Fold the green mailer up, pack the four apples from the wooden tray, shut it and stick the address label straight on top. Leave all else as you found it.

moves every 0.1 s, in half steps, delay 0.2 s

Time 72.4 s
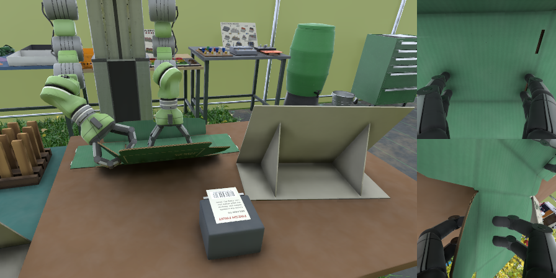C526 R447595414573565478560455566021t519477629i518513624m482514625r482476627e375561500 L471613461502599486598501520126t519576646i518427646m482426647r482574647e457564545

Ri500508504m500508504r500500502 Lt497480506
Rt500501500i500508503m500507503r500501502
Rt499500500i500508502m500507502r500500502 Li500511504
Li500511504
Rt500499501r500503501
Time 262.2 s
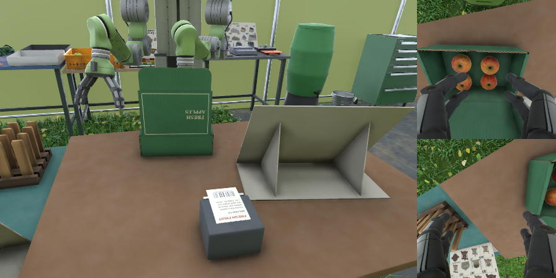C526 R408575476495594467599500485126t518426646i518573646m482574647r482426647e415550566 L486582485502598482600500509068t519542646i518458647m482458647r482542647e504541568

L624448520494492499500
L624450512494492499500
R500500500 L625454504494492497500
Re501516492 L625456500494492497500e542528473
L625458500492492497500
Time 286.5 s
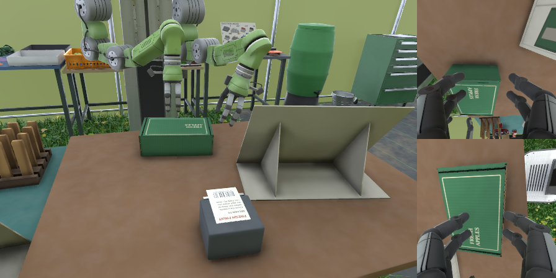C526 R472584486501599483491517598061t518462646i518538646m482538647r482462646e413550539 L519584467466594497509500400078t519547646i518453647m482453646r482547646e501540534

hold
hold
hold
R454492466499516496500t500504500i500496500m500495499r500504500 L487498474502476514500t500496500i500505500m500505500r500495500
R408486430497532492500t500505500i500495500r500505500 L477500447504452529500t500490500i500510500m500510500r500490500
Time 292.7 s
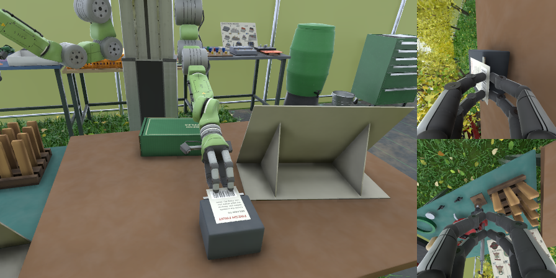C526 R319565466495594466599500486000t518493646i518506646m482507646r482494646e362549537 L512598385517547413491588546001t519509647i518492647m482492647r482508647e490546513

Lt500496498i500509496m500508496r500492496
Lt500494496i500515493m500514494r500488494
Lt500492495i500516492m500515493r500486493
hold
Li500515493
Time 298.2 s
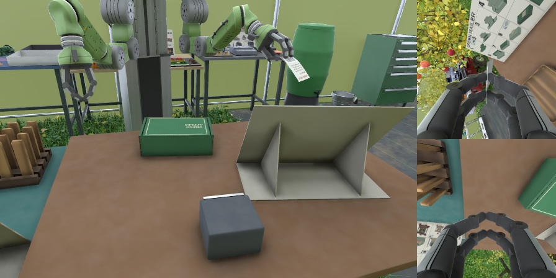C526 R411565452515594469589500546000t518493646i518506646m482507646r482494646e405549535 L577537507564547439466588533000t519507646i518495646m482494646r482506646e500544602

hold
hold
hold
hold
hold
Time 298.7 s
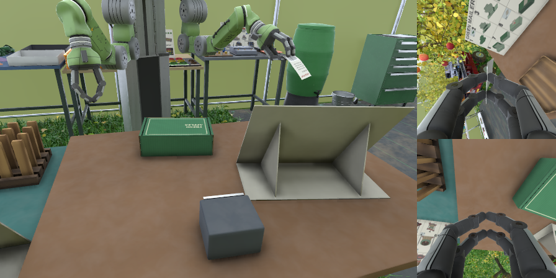C526 R412565452516594470588500547000t518493646i518506646m482507646r482494646e406549535 L577537508565547440466588532000t519507645i518495646m482494646r482506646e500544603

R500498498 L500498500 B499501500
R501500490 L501500492 B496502500
R502498486 L502500484 B493504500
R502496484r500504499 L502498482 B491506500
R502496482 L502496482 B490508500
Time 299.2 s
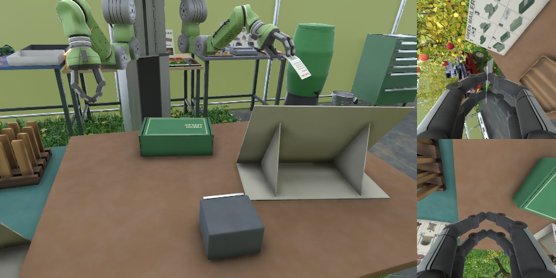C526 R412566451516594470588500547000t518493646i518506646m482507646r482494646e405549535 L577537507565547440466588532000t519507646i518495646m482494646r482506646e501543603

R505496478 L503498480 B488508500
R503496476 L503500476 B488508500
R501498476 L501500476 B489507500
R501500480 L501498480 B491506500
R502500484 L502500484 B493505500
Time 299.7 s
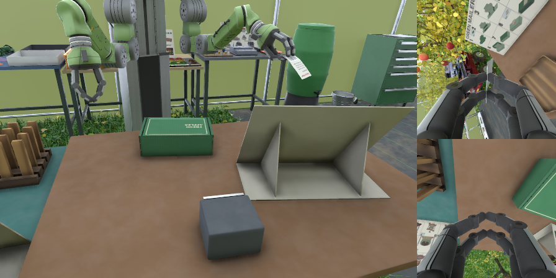C526 R412565452516594470588500547000t518493646i518506646m482507646r482494646e405547536 L577537508565547440466588532000t519507645i518495646m482494646r482506646e502542605

R501500490 L501498490 B495503500
hold
L500498502
hold
hold
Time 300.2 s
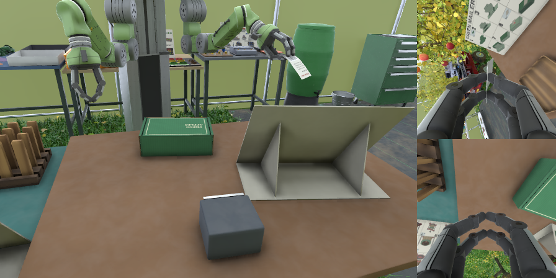C526 R412565452516594470588500547000t518493646i518506646m482507646r482494646e404547536 L577537508565547440466588532000t519507645i518495646m482494646r482506646e502541606

hold
hold
R544526522514514504500 L451516492500510500500
R586554539530528506500 L400534479500520500500
R609560550537534507500 L374546474500524500500
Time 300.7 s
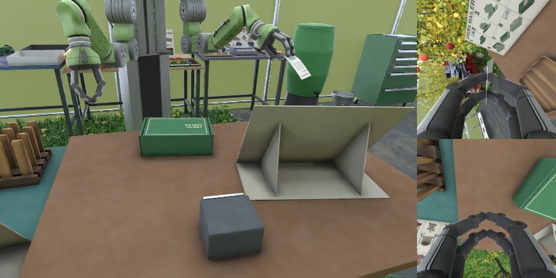C526 R415567453514595472590499544000t518493646i518506646m482507646r482494646e406547537 L574538507563547438467588533000t519507645i518495646m482494646r482506646e501542607

R610546552537536507500 L374542474498526500500
R614528555535536509500 L374544474500526500500
R610512552533532506500 L375542472500526500500
R572500535522520503500 L375544472500526502500
L373544472500528502500
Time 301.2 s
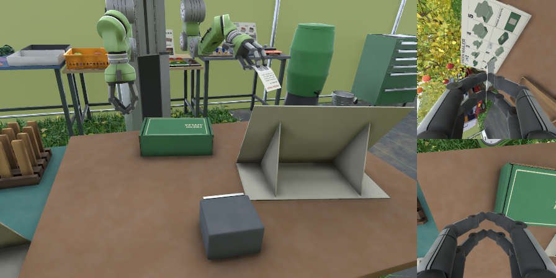C526 R441578466504600499599497516000t518493646i518506646m482507646r482494646e419537537 L544548500550547427474588539000t519507645i518495646m482494646r482506646e490549614

R501498504502502498500 L370544473500528500500t500493497r500489495
L370542473500526500500
R498498502 L375542472500526502500
L375544472500526502500
Rr500503498 L375544472500526500500
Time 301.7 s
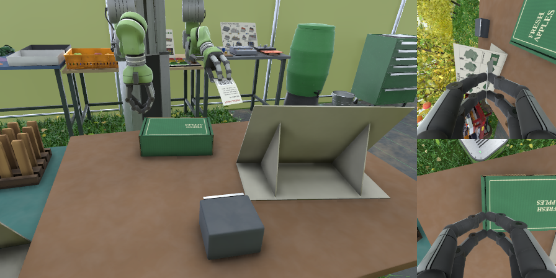C526 R447578469503600506600496509000t518493646i518506646m482507646r482494646e421535536 L507561491530547417484588544000t519507645i518495646m482494646r482506646e484554617

L377542472498526500500
L375542472498528502500
L382540475500526502500
L425524484500516500500
L472508496
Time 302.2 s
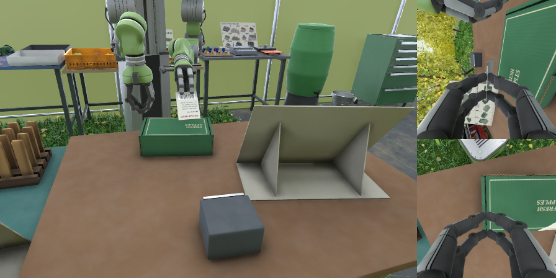C526 R447578469503600506600496509000t518493646i518506646m482507646r482494646e420535536 L477571484512547412494588546000t519507645i518495646m482494646r482506646e478557614

hold
L501498504500502502500
L502498502
R500498502
L502502502
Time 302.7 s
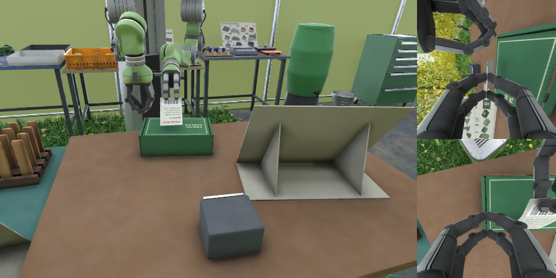C526 R447578469503600506600496509000t518493646i518506646m482507646r482494646e421535536 L470573483508547412496588547000t519507645i518495646m482494646r482506646e477557613

L501518506
L501538510
L500546514502500500500
R510500503 L500546516504500501500
R558512507 L500540518506500501500
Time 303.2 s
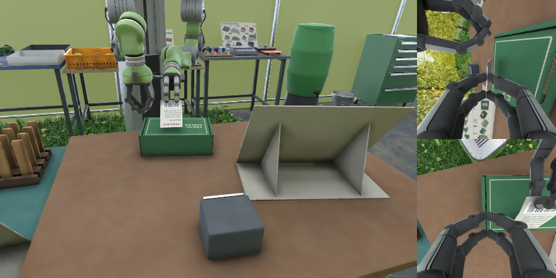C526 R447578469503600506600496509000t518493646i518506646m482507646r482494646e421535536 L471579483508547412496588547000t519507645i518495646m482494646r482506646e478560615

R605526511 L500538518508500501500
R619538513 L500532516512500502500
R601544513 L500528514512500502500
R561548514 L499514508508500501500
R525548511r500504499 L497504506
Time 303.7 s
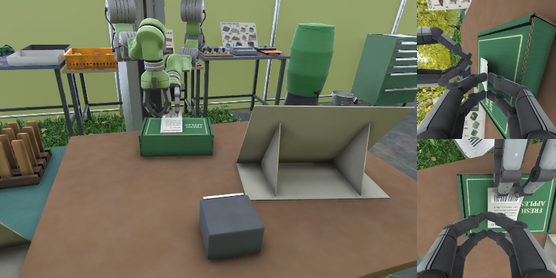C526 R466585470503600507600497509000t518493646i518506646m482507646r482494646e431537533 L470589487507554416495584554000t519507645i518495646m482494646r482506646e478561616

R503542508
R499532506
R500516502 L500498502
Rt500506498i500492497m500492497r500507497
Rt500512494i500483491m500483492r500516492
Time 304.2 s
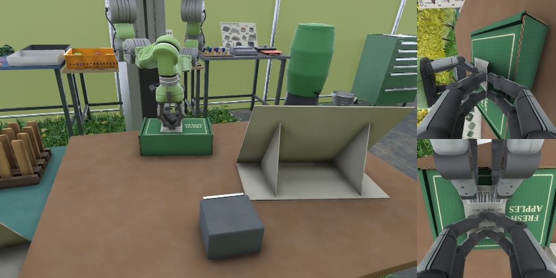C526 R472594472503600506600496509000t519493646i518505646m482507646r482495645e431542534 L470591488507556418495583556000t519507646i518495646m482494646r482506646e478561616

Rt500517491i500476486m500476487r500523487
R499512504t500517492 Lt500494497i500509496m500510495r500491496
R500514502r500522488 Lt500498500i500503499m500503499r500497499
R500516502i500476487m500478488 Lt500501500i500499500m500499500r500501500
R500516502 Lt500501500i500499500m500499500r500501500
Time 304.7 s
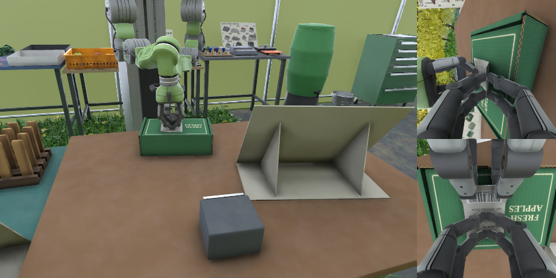C526 R472594471504600505599496509000t519495645i518505646m482506645r482495645e431542534 L470591488507556418495583556000t519507646i518495647m482494646r482506646e478561616

L502496502t500502499i500498499m500498499r500502499
Rt500517492i500475486m500477488r500522488 L501496504t500502499i500497500m500497500r500502499
Lt500505499i500492500m500493500r500506499
L499496506t500506500i500492501m500493501r500506499
L499494506t500505500
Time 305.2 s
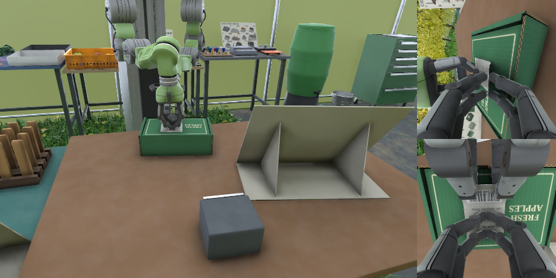C526 R472594471504600505599496509000t519495646i518505646m482506645r482496645e432542534 L470591488507556417495583556004t519512646i518492646m482492646r482512647e478561616

L499492510t499503499i500497500m500497500
L498492512t499501499m500498500r500499498
L500488518
L499482526t500497499i500505499m500504499r500493497
L498480532t500493498i500510497m500510497r500487496
